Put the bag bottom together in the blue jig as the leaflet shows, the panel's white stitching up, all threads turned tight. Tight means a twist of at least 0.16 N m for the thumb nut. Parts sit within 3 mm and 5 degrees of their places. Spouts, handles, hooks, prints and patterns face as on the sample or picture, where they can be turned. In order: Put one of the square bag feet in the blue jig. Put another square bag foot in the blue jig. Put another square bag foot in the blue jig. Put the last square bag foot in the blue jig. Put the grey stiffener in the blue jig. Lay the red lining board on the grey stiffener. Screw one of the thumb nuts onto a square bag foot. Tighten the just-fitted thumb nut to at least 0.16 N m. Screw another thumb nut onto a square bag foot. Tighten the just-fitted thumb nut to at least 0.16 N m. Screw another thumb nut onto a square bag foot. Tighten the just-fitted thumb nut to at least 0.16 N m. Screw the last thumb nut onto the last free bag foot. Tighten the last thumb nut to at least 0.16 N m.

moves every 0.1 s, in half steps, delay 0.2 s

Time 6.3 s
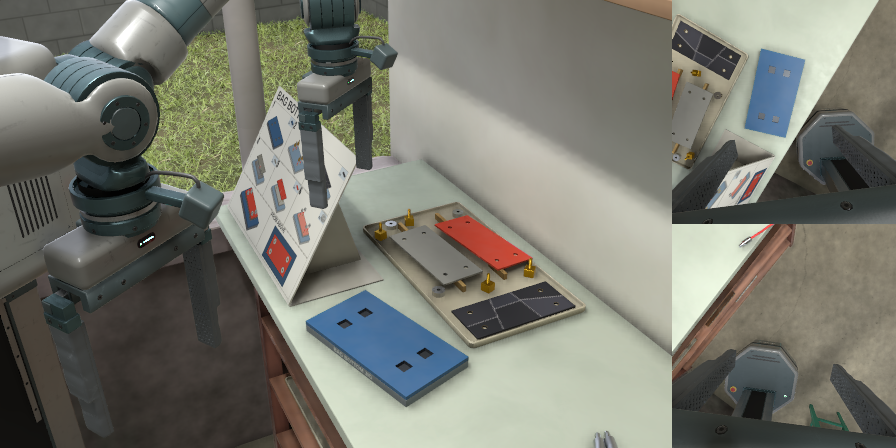C531 R452620380500600500444500417128e386546327 L495629494502600497453499412128e476538576

L559502551491466497500e477534543
L561506556491462497500e477538545
L563510559491460497500e479544546
L563516563490460499500e481550544
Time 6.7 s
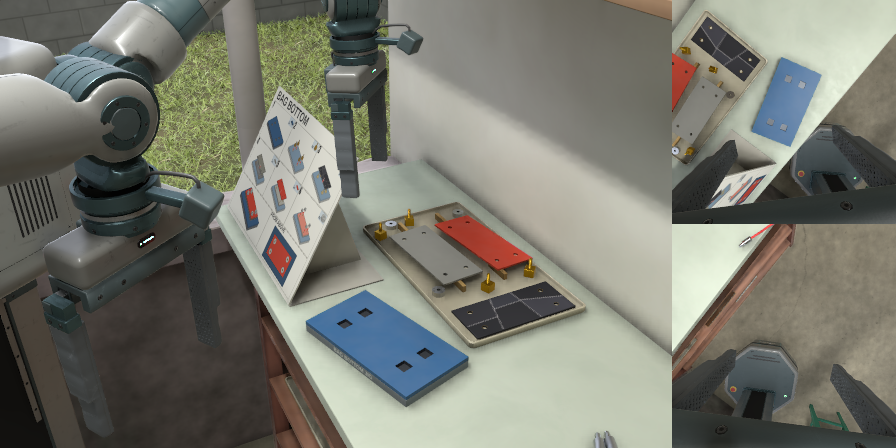C531 R452620380500600500444500417128e386546327 L504629501504600493469495405128e472543583

L563524565490460499500e481556544
L561532569489458501500e484562543
L560538568491458501500e490568537
L558546568491458503500e490572537
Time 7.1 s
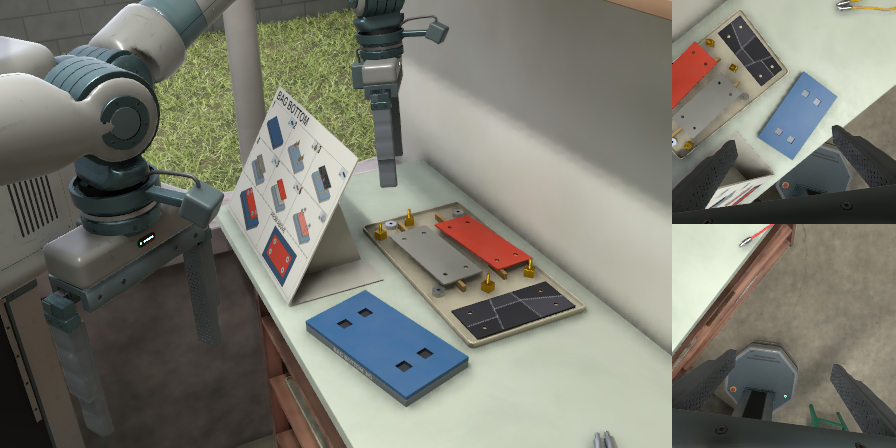C531 R452619380500600500444500417128e386546327 L515631511507599488490489401128e468551592

L555554564490460505500e497578528
L552564559491462508500e503582524
L548570552493462508500e509586518
L544576544495464509500e515588511
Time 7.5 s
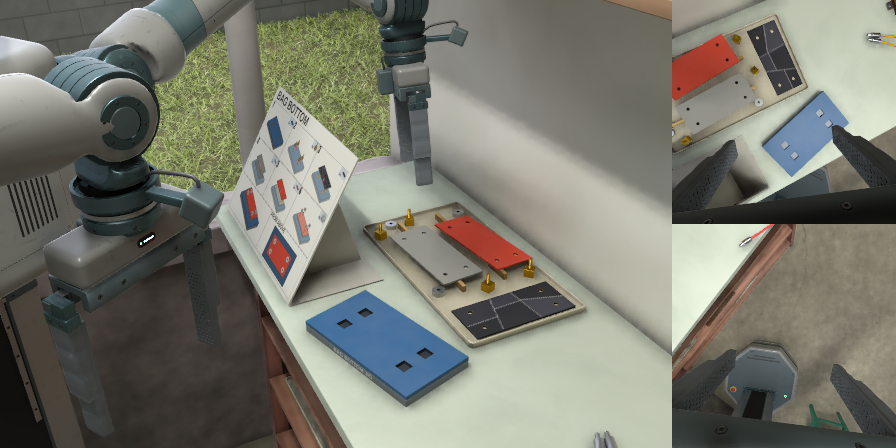C531 R452620380500600500444500417128e385546327 L525638521508598484513483402128e466562598

L541582537495466509500e516590508
L539584530497470509500e523590499
L537586523499472510500e530586491
L535584514501476511500e534580486
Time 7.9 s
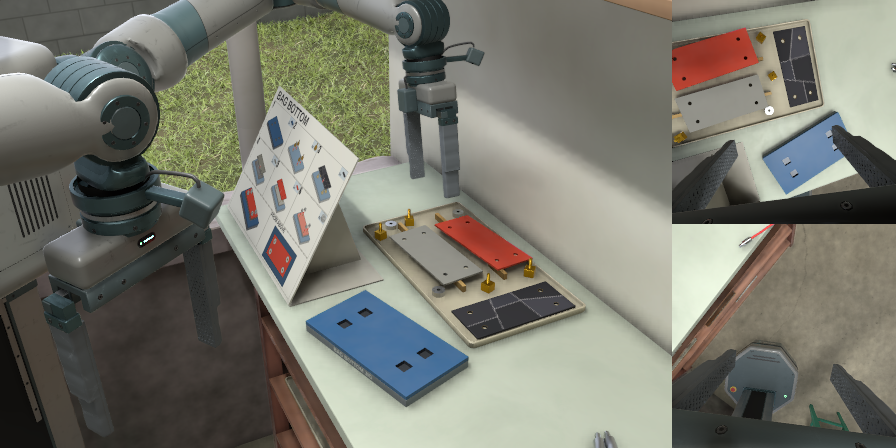C531 R452620380500600500444500417128e385546327 L533650529506598481534480408128e467575601

L534584507501478509500e539574477
L532580498503480509500e541570471
Re504502501 L533576496506482508500e542562468
L532570492506482506500e544558462
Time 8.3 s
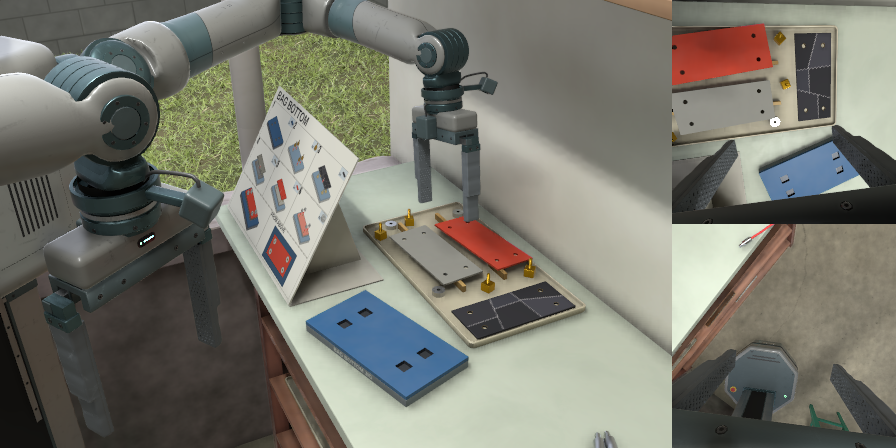C531 R452620380500600500444500417128e385546327 L539664532503598480548481414128e471587599

L533566490509484505500e547548461
L532562485511486506500e549544455
L532550485511490504500e546528456
L532542487511492504500e544522456
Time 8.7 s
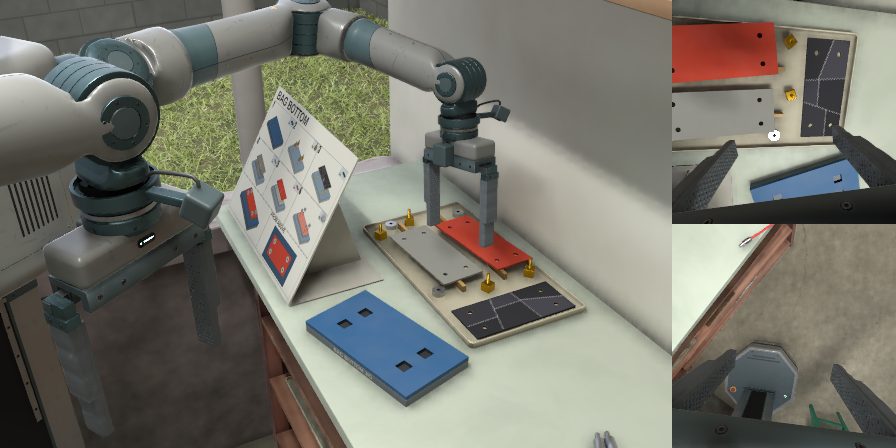C531 R452620380500600500444500417128e385546327 L544676531500599483557486419128e477596594

L532534487510492501500e542518457
L529528489511492499500e539514458
L528522490511494499500e537510459
L526516492511494499500e537506459
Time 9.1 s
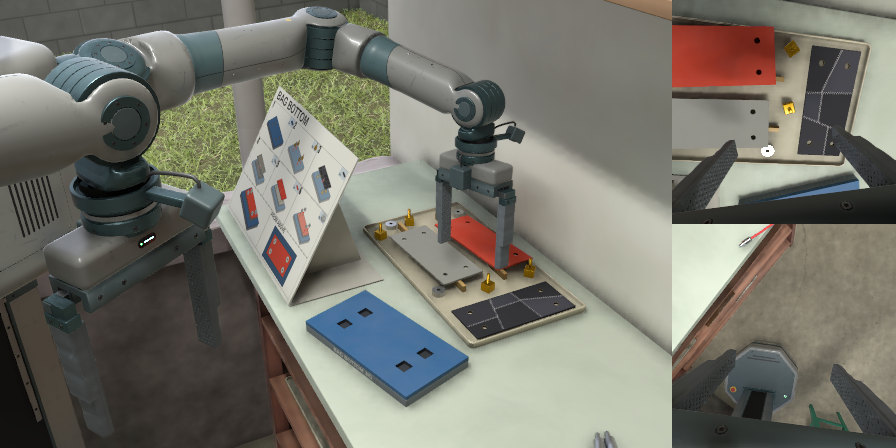C531 R452620380500600500444500417128e385546327 L550684529498599489561492421128e484600588

L525512494511496499500e531502464
L523508495509496497500
L520504498509496497500
L515502499
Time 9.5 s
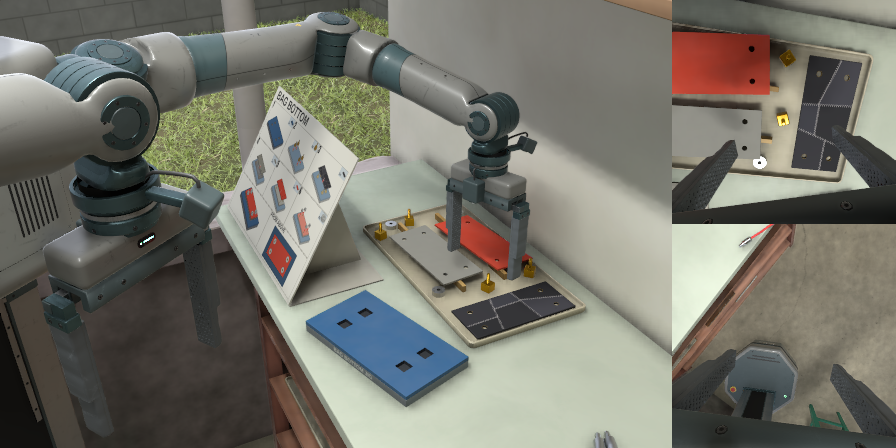C531 R452620380500600500444500417128e385546327 L554688528498600494564497423128e489601582

L511500497507498498500
L509500499e515500482
Le511496487
hold
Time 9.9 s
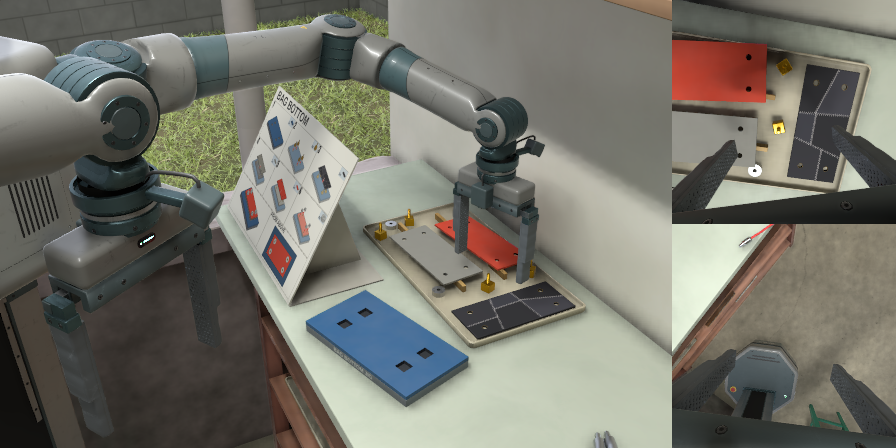C531 R452620380500600500444500417128e385546327 L557689528499600499565499424128e491602579

hold
hold
hold
hold
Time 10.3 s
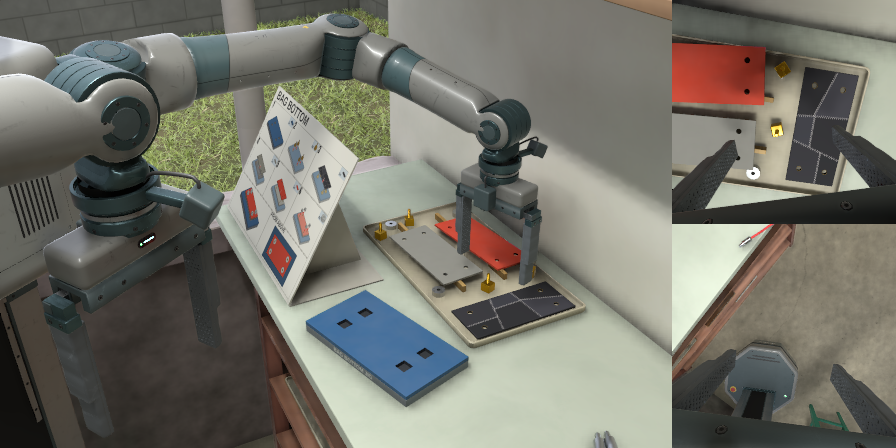C531 R452620380500600500444500417128e385546327 L558689527500600500565500424128e492601578

hold
L496496499
L494494498
hold
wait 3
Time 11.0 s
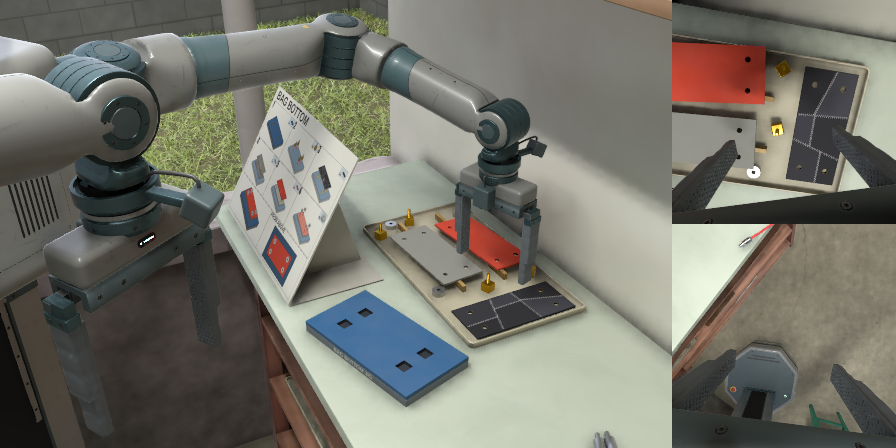C531 R452620380500600500444500417128e385546327 L558689527500600500565500424128e492601578

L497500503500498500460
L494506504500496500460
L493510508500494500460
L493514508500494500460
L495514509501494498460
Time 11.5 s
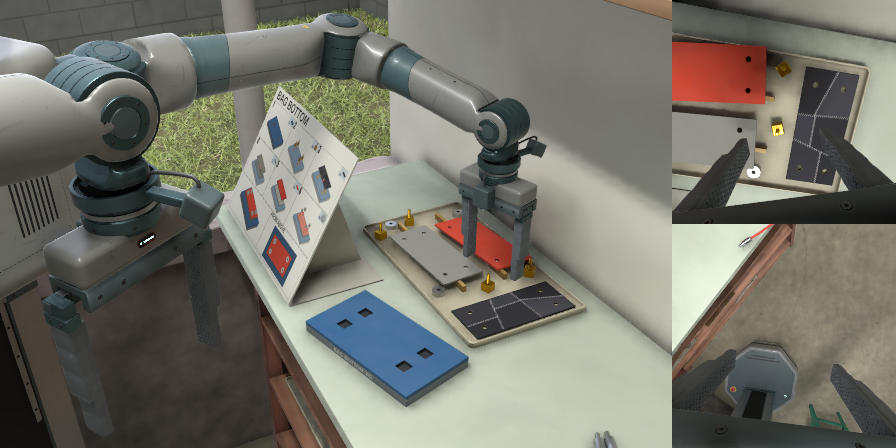C531 R452620380500600500444500417128e385546327 L558689528500600500566500425088e492601578

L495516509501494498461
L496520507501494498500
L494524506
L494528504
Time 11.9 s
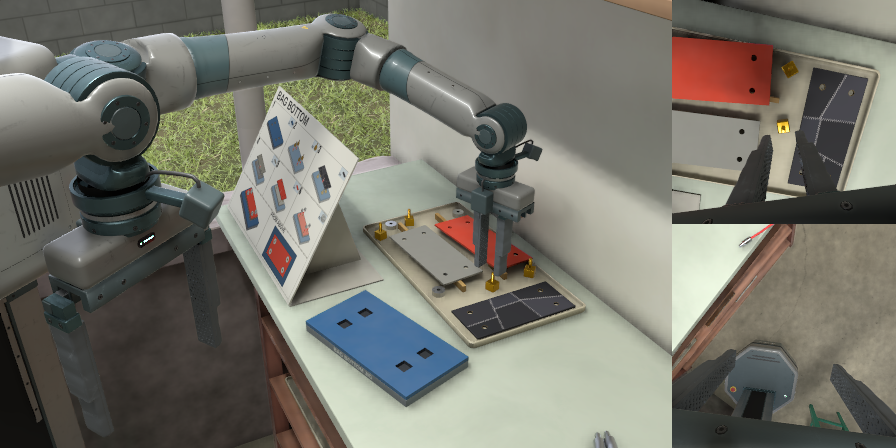C531 R452620380500600500444500417128e385546327 L557692529500600500568500427017e492602579

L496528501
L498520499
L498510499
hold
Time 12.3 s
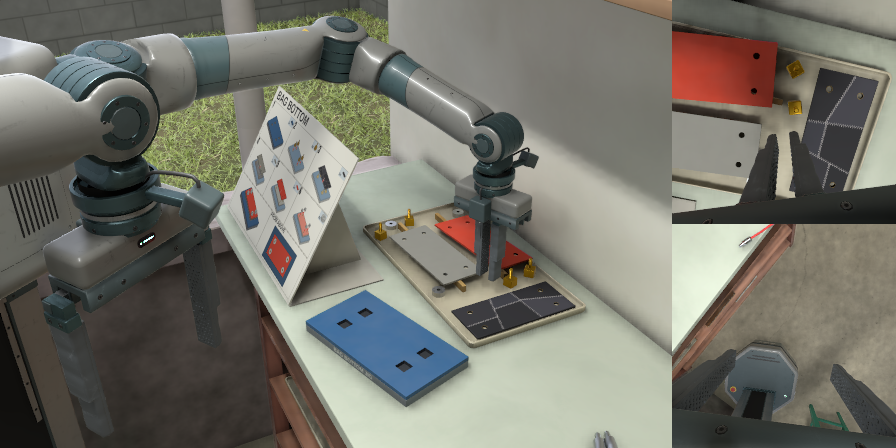C531 R452620380500600500444500417128e385546327 L557696530500600500570500428016e492603579

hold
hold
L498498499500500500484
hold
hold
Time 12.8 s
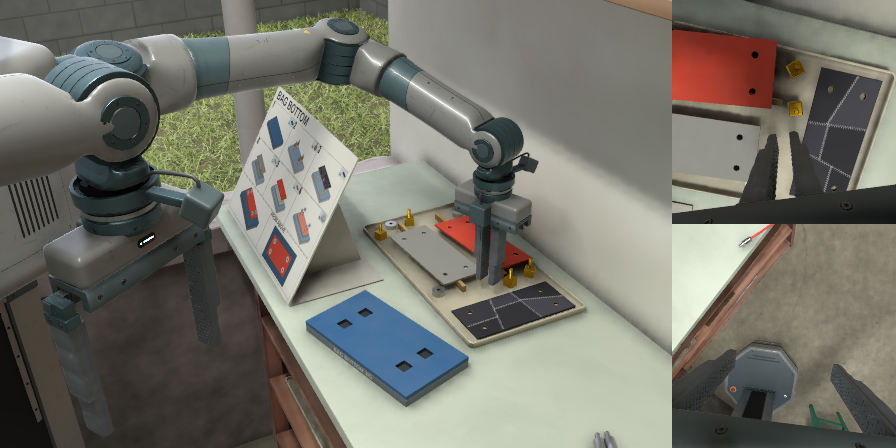C531 R452620380500600500444500417128e385546327 L557698530500600500570500428016e492603578

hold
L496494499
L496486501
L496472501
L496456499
